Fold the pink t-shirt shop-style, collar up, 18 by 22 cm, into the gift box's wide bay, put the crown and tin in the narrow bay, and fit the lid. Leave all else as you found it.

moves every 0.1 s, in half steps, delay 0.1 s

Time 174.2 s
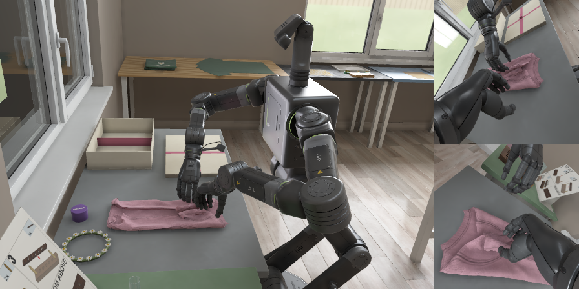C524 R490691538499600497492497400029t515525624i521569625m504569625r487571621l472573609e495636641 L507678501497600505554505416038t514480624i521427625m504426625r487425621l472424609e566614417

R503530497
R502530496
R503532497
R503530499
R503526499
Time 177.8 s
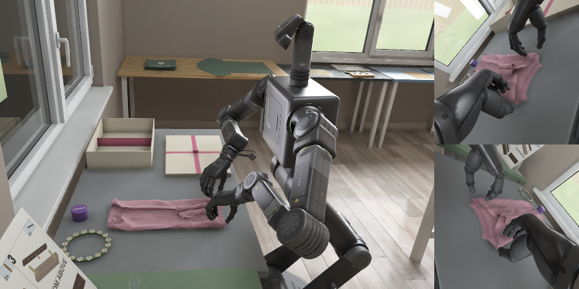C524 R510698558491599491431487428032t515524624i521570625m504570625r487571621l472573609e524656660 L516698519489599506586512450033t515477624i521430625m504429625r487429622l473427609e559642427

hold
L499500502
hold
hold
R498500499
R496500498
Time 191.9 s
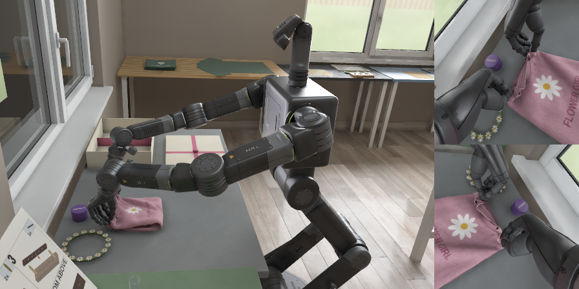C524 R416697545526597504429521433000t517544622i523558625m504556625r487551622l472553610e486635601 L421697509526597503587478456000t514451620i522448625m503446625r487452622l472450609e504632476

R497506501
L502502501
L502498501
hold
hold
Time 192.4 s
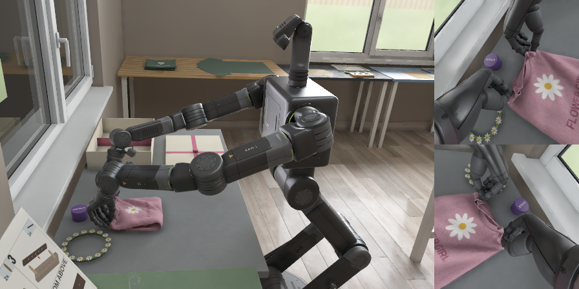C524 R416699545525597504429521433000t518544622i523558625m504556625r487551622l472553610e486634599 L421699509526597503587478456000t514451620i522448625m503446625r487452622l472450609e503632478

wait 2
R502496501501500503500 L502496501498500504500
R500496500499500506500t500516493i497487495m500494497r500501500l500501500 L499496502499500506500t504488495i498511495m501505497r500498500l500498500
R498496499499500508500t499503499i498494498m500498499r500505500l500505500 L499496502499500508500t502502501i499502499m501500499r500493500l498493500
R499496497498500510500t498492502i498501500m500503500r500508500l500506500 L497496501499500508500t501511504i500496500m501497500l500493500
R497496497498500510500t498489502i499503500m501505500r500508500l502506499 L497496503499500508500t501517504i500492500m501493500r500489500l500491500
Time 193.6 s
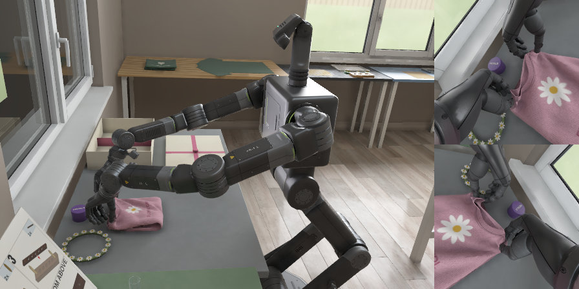C524 R413698544514599502427512433017t515530624i521563625m504563625r487563621l472565609e487637603 L418698510514599502589488456014t515468624i521439625m504438625r487438622l472436609e505632474

R496496498499500508500t500496500i500504500m500505500r500505500l500504500 L494496504498500510500t500506500i500494500m500494500r500494500l500494500
R496496498499500508500t500498500m500503500r500503500e498498506 L497496503498500510500t500502500i500498500m500498500r500498500l500498500
R498498499499500508500t500495500i500505500m500505500r500505500l500505500 L498498504499500508500t500506500i500494500m500495500r500495500l500495500
R499496497498500510500l500503500 L499498502499500508500
Li500497500m500497500
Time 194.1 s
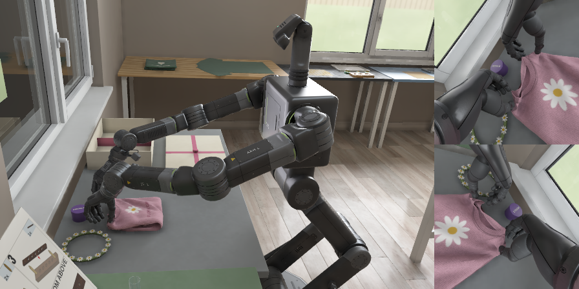C524 R411698543508600501426506433026t515527624i521568625m504568625r487568621l472570609e487637606 L416698511508600501590493456025t515473624i521433625m504433625r487433622l472431609e505633472

hold
hold
hold
R504498502
hold
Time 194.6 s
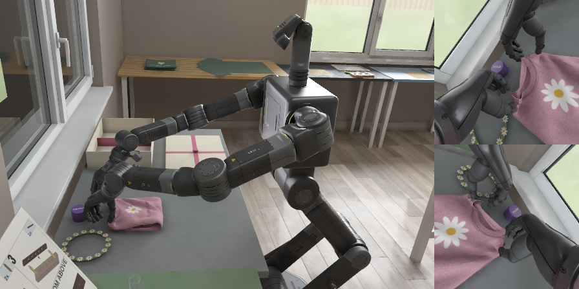C524 R411698543505600500426504433031t515524624i521570625m504570625r487571621l472572609e487638607 L416698511505600500590495456031t515476624i521430625m504430625r487430622l472428609e506633472

hold
hold
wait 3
R496496500499500502500 L496494498501500503500
R489494500500500504500 L490494498500500504500
R482492501499500506500 L485492495499500506500
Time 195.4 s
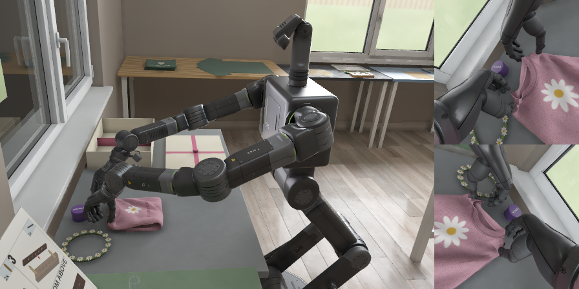C524 R410698543504600500426504433031t515524624i521570625m504570625r487571621l472572609e487638606 L415698511505600501590496456031t515476624i521430625m504430625r487430622l472428609e506633472

R482492501 L485492495498500506500
R484490502499500506500 L486490496498500506500
R490488502 L490488498500500504500
R497482507 L495482496500500504500
R500476509499500502500 L502474494
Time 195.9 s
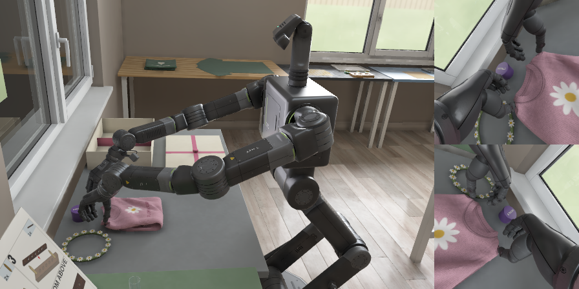C524 R406696543501600500426501433031t515524624i521570625m504570625r487571621l472572609e487637604 L411697510501600500590499456031t515476624i521430625m504430625r487430622l472428609e505633474

R504464511 L508464492
R507456514 L510456491
R507448518 L511450490
R508448517 L513448490
R508446517 L512446488
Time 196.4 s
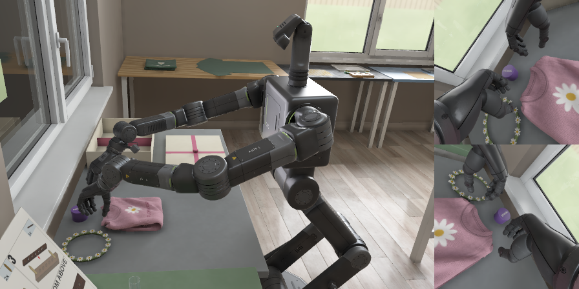C524 R407688546500600500426500433031t515524624i521570625m504570625r487571621l472572609e486635611 L412688508500600500590500456031t515476624i521430625m504430625r487430622l472428609e506630468

R506448516 L512448488e501472477
R507456514 L510456491
R506466511 L509464493
R505480504 L505480498
R503490503 L503490499
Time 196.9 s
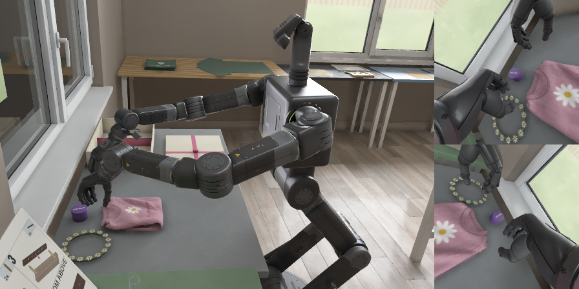C524 R408677549500600500426500433031t515524624i521570625m504570625r487571621l472572609e485631617 L414677505500600500590500456031t515476624i521430625m504430625r487430622l472428609e507624462

hold
hold
hold
R518502499499502502500l500501500 L516502503499498502500i500499500m500499500r500499500l501499500
R533508499498504504500t500499500i500501500m500501500r500501500e507512529 L532508507498498504500t500501500r500498500l501498500
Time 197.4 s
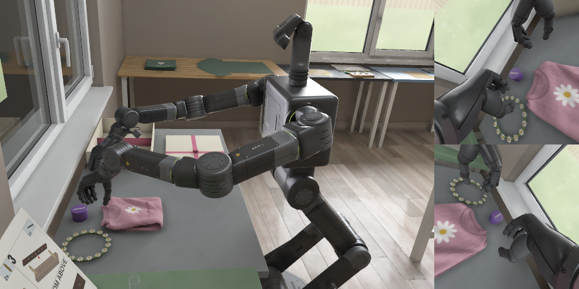C524 R408676550500600500426500433031t515524624i521570625m504570625r487571621l472572609e485631617 L414676505500600500590500456031t515476624i521430625m504430625r487430622l472428609e507624462

R546514498499504506500 L545514511499496506500
R553516499499504506500t500498500i500501500m500501500l500502500 L553516514t500502500i500499500m500499500
R560518498498502506500t500499500i500501500m500501500 L561518516500496504500t500501500
R564520497498502506500t500499500i500501500m500501500r500501500 L565518515499498506500t500501500i500499500m500499500r500499500l500499500
R568520499500502504500i500501500 L567522516499498506500t500501500m500499500
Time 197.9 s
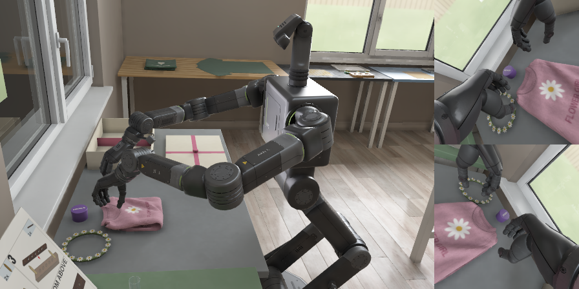C524 R421681549494600499424495435034t515522624i521571625m504572625r487572622l472574609e490637628 L427681508495600499591505459034t515478624i521429625m504429625r487428622l473426609e515628451

R572522499500504504500t500499500i500501500m500501500r500501500l500501500 L569522517500496504500i500499500m500499500r500499500l500499500e531516468
R572524499498504504500i500501500 L570524520500496504500t500501500m500499500
R573524497498504506500t500498500i500501500m500501500r500501500 L572522520500496504500t500502500i500498500m500499500r500499500l500499500
R572522499i500501500m500501500 L573524519500498504500i500499500m500499500
R572522499499502506500i500501500m500501500r500502500l500501500e524524521 L569522517499498506500i500499500m500499500r500499500l500498500
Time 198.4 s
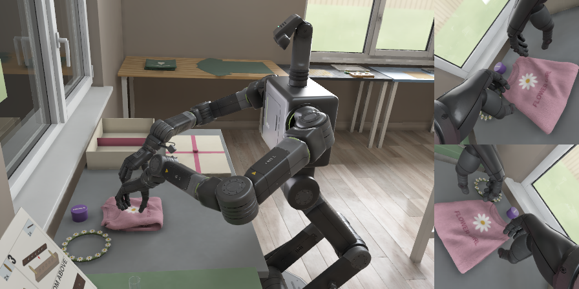C524 R439687548490599498422491438037t515521624i521573626m504573625r487573622l472575609e496645636 L444687513490599499592509462038t515480624i521427625m504427625r487427622l473425609e523633444

R569522497500504504500i500501500m500501500e522522519 L567522516498498506500m500499500
R564520497499504506500t501499500i500501500m500501500l500502500 L563520516498496504500t500501500i500499500m500499500r500499500
R557518499498504504500i500501500m500501500 L556518516500496504500m500499500
R553518499498502506500t500498500i500501500m500501500r500501500 L551516513500496504500t500501500i500499500m500499500r500498500l500499500
R545514498499502506500m500501500 L545514513499496506500m500499500
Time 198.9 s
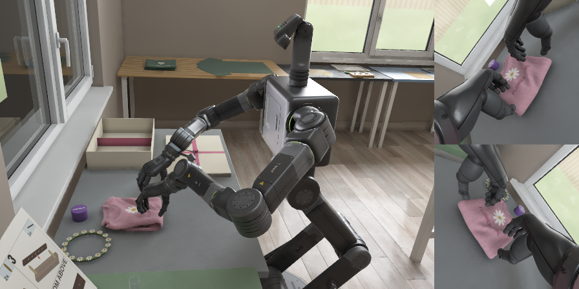C524 R452692548486599498421487440040t515520624i521574626m504574625r487575622l472577609e501649639 L458692516486599498593513464040t515480624i521426625m504426625r487425622l473423609e529639441

R538512499500502504500 L537510510
R522506499499502502500 L522506505498498504500
R511502500
L502500501
hold
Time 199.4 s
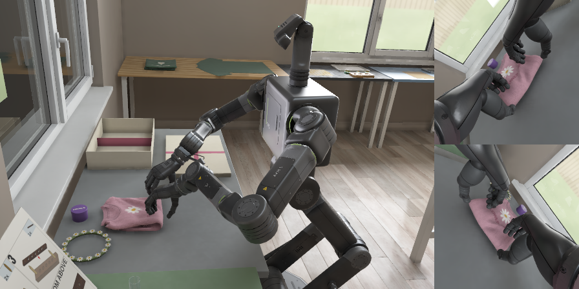C524 R458694547483598497421485441041t515518624i521575626m504575625r487576622l472577609e505654640 L463694517483598497593515466041t514481624i521425625m504425625r487424622l473423609e533643441

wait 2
R502504501 L502504501
R502510501 L502510501e498498499
R502518501 L502516501
R502520501 L500518500
R502522501 L502522501
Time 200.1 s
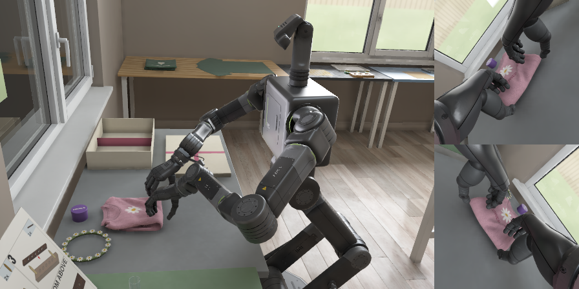C524 R458696547483599497421485441041t515518624i521575626m504575625r487576622l472577609e505654640 L463696517483598497593515466041t514481624i521425625m504425625r487424622l473423609e532643441

R502522501 L504524502
R502520501 L502522501
R503520499 L502520501
R501516498 L502516501
R502514501 L502514501
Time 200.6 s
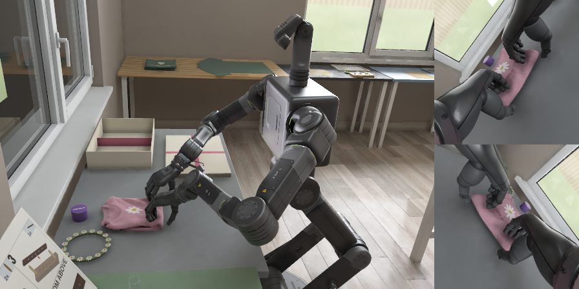C524 R458702547483599497421485441041t515518624i521575626m504575625r487576622l472577609e507656640 L463702517483598497593515466041t514481624i521425625m504425625r487424622l473423609e533645442

R502506501
hold
hold
hold
R500500500t500501500i500499500r500497500l501497500 Lt501499500r500504500l500503500
R500500500501500503500t501506500i500496500m500499500r500494500l501494500 Lt501494500i500503500m500502500r500506500l500506500
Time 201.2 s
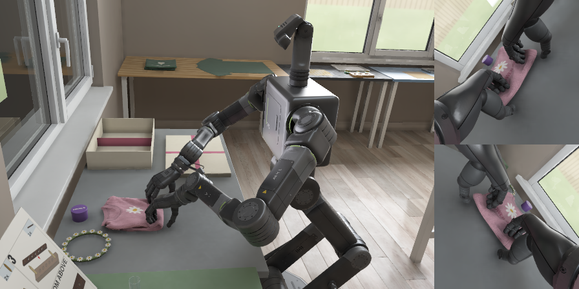C524 R458703547483598497421485441041t515518624i521575626m504575625r487576622l472577609e508657639 L463703517483598497593515466041t515481624i521425625m504425625r487424622l473423609e534646442

R498500499500500504500t501514498i500492499m500496499 L499500502499500502500t500498500i500502500r500502500l500501500
R498500499499500506500t501518497i500490498m500495499r500495500l500496500e500498500 L497500501499500506500t500498500m500501500r500504500l500503500
R498500499498500506500t502523494i499486497m500492499r500496500l500496500 L497500503499500506500t501489498i500507499m500504499r500504500l500503500
R498500499499500506500t501514496i499490498r500495500l500496500 L497500503499500506500t500497500i500505500m500505500l500504500
R499500497499500506500t499490503i500502501m500498501r500499500l500499500 L497500503499500506500t500498500i500504500l500503500
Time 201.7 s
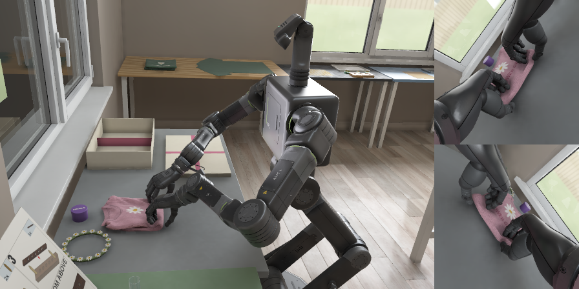C524 R458704547479598497421481441011t517540620i521563624m504568624r487568622l473570609e508657639 L463703517479598497592518466029t516473623i521429625m504428625r487431622l473429609e534647443

R497500497499500506500t499492503i500502501r500496500l500497500 L497500501499500506500t499500501i500504500m500504500r500503500l500504500
R497500497499500508500t500502500i500498500m500499500l500497500 L499498502499500508500i500504500m500504500
R497498497499500508500t501517495i500492498m500496499 L498500504498500510500t500491498i500505499m500502499r500504500l500504500
R499498497498500510500t502519493i500490497m500495498r500498500l500497500 L498500504498500510500t502479493i499511497m500505498r500504500l500504500
R499498497498500510500t502516493i500490497m500495498r500498500l500497500 L497500503498500510500t503472489i499515495m500508497r500504500
